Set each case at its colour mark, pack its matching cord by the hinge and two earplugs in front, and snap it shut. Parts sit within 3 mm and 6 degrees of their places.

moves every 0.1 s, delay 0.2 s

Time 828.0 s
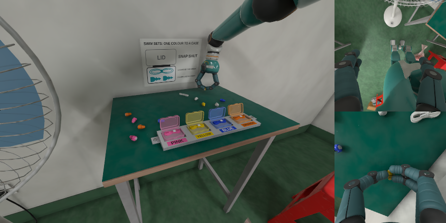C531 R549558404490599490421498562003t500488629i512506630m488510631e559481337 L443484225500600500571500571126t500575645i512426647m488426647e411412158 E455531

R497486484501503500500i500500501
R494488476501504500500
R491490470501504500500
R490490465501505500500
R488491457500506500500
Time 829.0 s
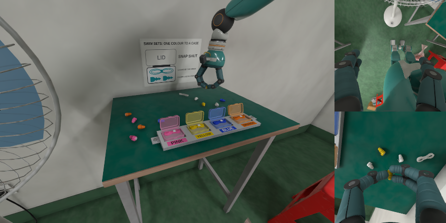C531 R541546373490599496433496574003t500488629i512506631m488510631e590451328 L443484225500600500571500571126t500575645i512426647m488426647e411412158 E455531

R483493438500509499500
R483494438500509499500
R483497439500509499500
R483502440501509499500
R488512454500507499500
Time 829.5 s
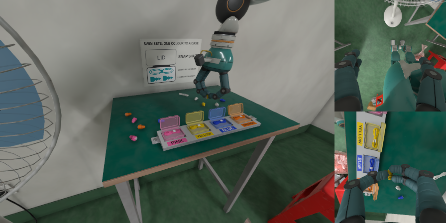C531 R532542340492600500446495584003t500488629i512506631m488510631e599447321 L443484225500600500571500571126t500575645i512426647m488426647e411412158 E455531

R493522473499505500500e483506512
R498520489e485504508
R499508497e494502504
R500501500500500500500
hold
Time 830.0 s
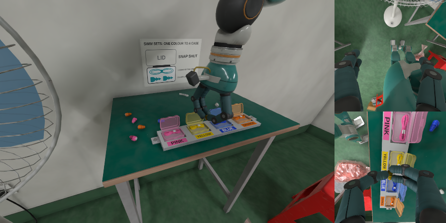C531 R527549320493600502455495589003t500488629i512506631m488510631e592449326 L443484225500600500571500571126t500575645i512426647m488426647e411412158 E455531

hold
R500506500501501500500i500501500
R499513499502501501500t500501499
R499515500
R499513502t500501500
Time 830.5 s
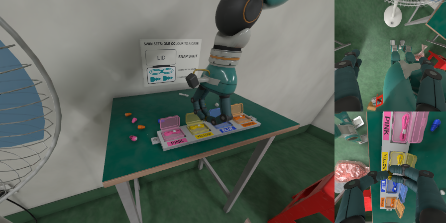C531 R526550320493600503456495590003t500488629i512507631m488510631e592450327 L443484225500600500571500571126t500575645i512426647m488426647e411412158 E455531

R499511503i500499499m500498499
R499509503
R499507504
R499506503
R499505501
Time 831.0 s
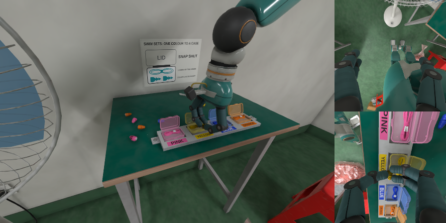C531 R526557321493600504456493590004t500488630i512507630m488510631e588453329 L443484225500600500571500571126t500575645i512426647m488426647e411412158 E455531

R500504501
hold
R500501500
Ri500500501
hold
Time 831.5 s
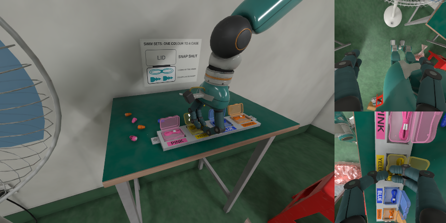C531 R526559322493600504456493590004t500488630i512507630m488510631e587454330 L443484225500600500571500571126t500575645i512426647m488426647e411412158 E455531

hold
Rt500501500i500500499m500499500
Rt500499500m500501500
Rt500498500i500502500m500502500
Rt500496500i500504500m500503500
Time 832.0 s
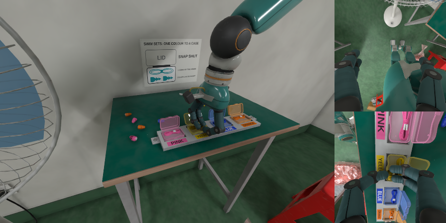C531 R525559322493600504456493590004t500488630i512507631m488510631e587454330 L443484225500600500571500571126t500575645i512426647m488426647e411412158 E455531

Rm500503500
hold
Rt500501500i500503500
hold
Ri500502500
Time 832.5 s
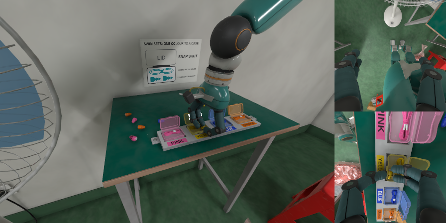C531 R525559322493600504456493590011t500484630i512510631m488513631e587454330 L443484225500600500571500571126t500575645i512426647m488426647e411412158 E455531

Rm500500499
R500499500
R500498500
R500497500
R500496500
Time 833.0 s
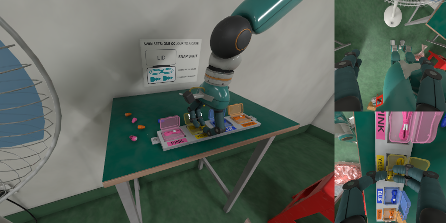C531 R525559322493600504456493590010t500486630i512513631m488513631e587454330 L443484225500600500571500571126t500575645i512426647m488426647e411412158 E455531

R500492499
R500487499
R500478500
R500468501
R503468509500511500500
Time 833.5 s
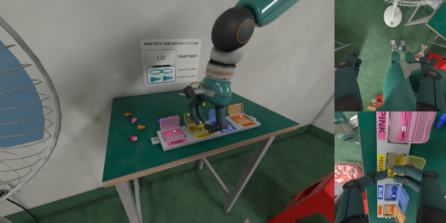C531 R526555321493600504456493590010t500486630i512513631m488513630e589453329 L443484225500600500571500571126t500575645i512426647m488426647e411412158 E455531

R506475520500526501500
R508486528499537502500
R510496531499541502500
R510503533499543502500
R510506533500543502500
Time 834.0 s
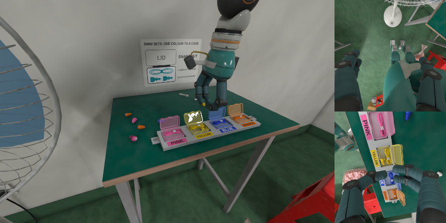C531 R527542327492600506480493598010t500486630i512513631m488513630e597448323 L443484225500600500571500571126t500575645i512426647m488426647e411412158 E455531

R510507533500543502500
R510508533501544502500
R509509532501543502500e492502505
R509510532501543502500e489502507
R509512532502543502500e488503508
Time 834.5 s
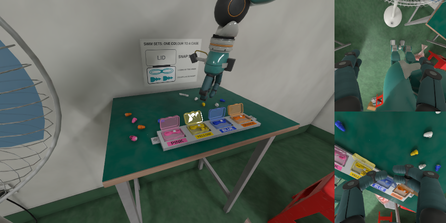C531 R533544346495599510563496577011t500486630i512513631m488513630e598448323 L443484225500600500571500571126t500575645i512426647m488426647e411412158 E455531

R510515532502543501500
R508517527502536501500
R506519520502527501500
R503514512501516500500
R501505504501506500500
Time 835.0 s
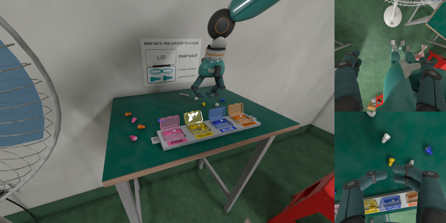C531 R538551363501599513599497512011t500486630i512513631m488513630e591450327 L443484225500600500571500571126t500575645i512426647m488426647e411412158 E455531

R500500501
hold
Rt500499500i500502500m500501500
R499507500t500495500i500506500m500505500
R497515499
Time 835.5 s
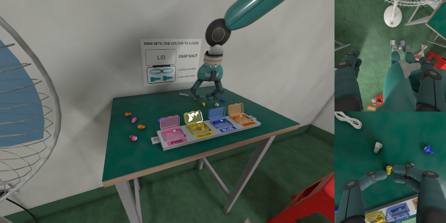C531 R539555366503599514600498497011t500486630i512513631m488513630e589452329 L443484225500600500571500571126t500575645i512426647m488426647e411412158 E455531

R498516499
R499512500
R500506500
hold
hold
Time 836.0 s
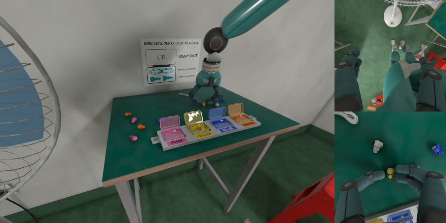C531 R538561366503599514600498497020t500481630i512518631m488518630e586455330 L443484225500600500571500571126t500575645i512426647m488426647e411412158 E455531

hold
R500500500499504500500t500507500i500495500m500495500
R500500500499508500500
R500501500500506499500i500495500m500495500
Rt500503500i500495500m500495500
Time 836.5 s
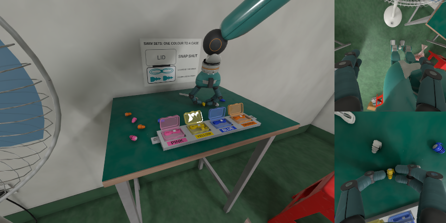C531 R538561366503599513600498494015t500484630i512517631m488516630e586455331 L443484225500600500571500571126t500575645i512426647m488426647e411412158 E455531

R500500500500501500500t500502500i500495500m500495500
Rt500503500i500495500m500495500
Rt500499500i500495500m500501500
Rt500501498i500499499m500498499
hold
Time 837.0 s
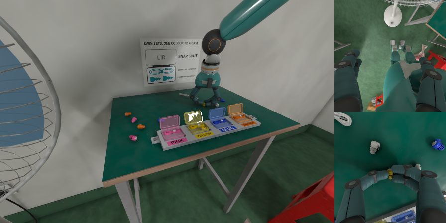C531 R538561366505599513599497489005t500488631i512510631m488511631e585455331 L443484225500600500571500571126t500575645i512426647m488426647e411412158 E455531

Rt500503499i500499499m500497499
R500498500t500502499
R500496500
R500493500
R500492500
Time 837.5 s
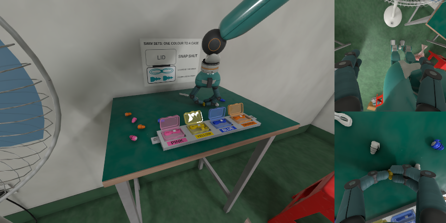C531 R538561366504599513599497489004t500488630i512508630m488511631e585455331 L443484225500600500571500571126t500575645i512426647m488426647e411412158 E455531

R500495500
R500498500
hold
hold
R500495501
R500490500500499500500
